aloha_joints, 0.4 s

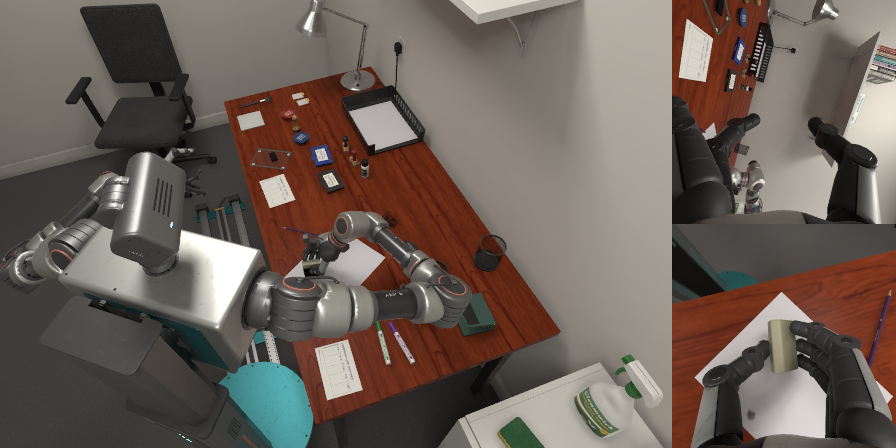R joints 49 54 -72 110 -88 65 -161, 390 -141 78, -17 52 -83, 90 42 8, 25, tips 0 -23 144, 23 15 146, 0 20 146, -23 19 146. L joints -17 56 15 132 -111 25 3, 500 273 311, 85 -51 -13, 20 9 98, 56, tips 0 38 145, 23 -102 129, 0 -36 147, -23 -102 129. Torso joints 672. Base. Camera -247 -494 1203, 57 23 -79, 32 -95 -5
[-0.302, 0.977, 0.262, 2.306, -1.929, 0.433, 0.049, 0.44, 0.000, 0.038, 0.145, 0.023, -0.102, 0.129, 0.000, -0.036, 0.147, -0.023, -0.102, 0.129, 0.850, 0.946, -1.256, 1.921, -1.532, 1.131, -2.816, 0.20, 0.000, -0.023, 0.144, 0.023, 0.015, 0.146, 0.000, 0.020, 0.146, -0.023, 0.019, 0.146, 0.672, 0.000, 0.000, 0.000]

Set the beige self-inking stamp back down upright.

[-0.301, 0.977, 0.261, 2.306, -1.929, 0.433, 0.049, 0.44, 0.000, 0.038, 0.145, 0.023, -0.102, 0.130, 0.000, -0.035, 0.147, -0.023, -0.102, 0.129, 0.840, 0.944, -1.259, 1.910, -1.538, 1.123, -2.827, 0.08, 0.000, 0.002, 0.134, 0.023, 0.002, 0.141, 0.000, 0.004, 0.140, -0.023, 0.003, 0.140, 0.672, 0.000, 0.000, 0.000]
